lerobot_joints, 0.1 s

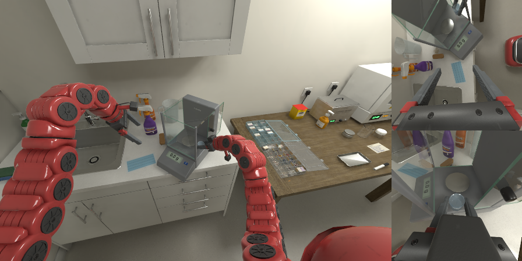R joints 0 12 18 22 60 -27 -27, 743 -161 135, 65 42 -64, 53 -85 -1, 36. L joints 57 31 -34 11 18 -37 111, 698 120 313, 30 -32 -90, -95 -4 -30, 80. Torso joints 789. Camera 168 -17 754, 74 -15 -66, -20 -98 0
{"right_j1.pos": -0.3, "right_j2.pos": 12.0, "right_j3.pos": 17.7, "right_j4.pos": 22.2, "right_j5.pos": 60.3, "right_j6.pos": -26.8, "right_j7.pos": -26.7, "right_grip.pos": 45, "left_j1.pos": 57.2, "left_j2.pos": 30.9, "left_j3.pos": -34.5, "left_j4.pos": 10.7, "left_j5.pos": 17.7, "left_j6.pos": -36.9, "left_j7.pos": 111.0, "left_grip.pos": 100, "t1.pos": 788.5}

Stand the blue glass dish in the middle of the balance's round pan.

{"right_j1.pos": -8.7, "right_j2.pos": 14.9, "right_j3.pos": 16.6, "right_j4.pos": 17.8, "right_j5.pos": 53.2, "right_j6.pos": -25.0, "right_j7.pos": -31.2, "right_grip.pos": 33, "left_j1.pos": 57.3, "left_j2.pos": 30.8, "left_j3.pos": -34.5, "left_j4.pos": 10.7, "left_j5.pos": 17.7, "left_j6.pos": -36.9, "left_j7.pos": 111.0, "left_grip.pos": 100, "t1.pos": 788.6}
